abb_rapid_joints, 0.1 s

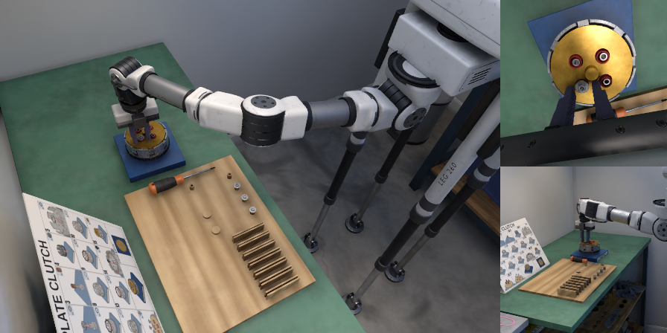R joints 5 96 101 60 79 83 32, 786 -368 105, 0 0 -100, -100 9 0, 26. Torso joints 669. Base. Camera 932 410 933, -35 -52 -78, -87 49 7
MoveAbsJ [4.7,96.5,101.5,59.9,78.7,83.4,31.7], vmax, fine, tool0;
g_MoveTo 25.6;
Set_torso [669.0];
Set_base [0.0,0.0,0.0];

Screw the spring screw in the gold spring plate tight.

MoveAbsJ [4.8,96.4,101.5,59.8,78.7,83.4,31.1], vmax, fine, tool0;
g_MoveTo 0.0;
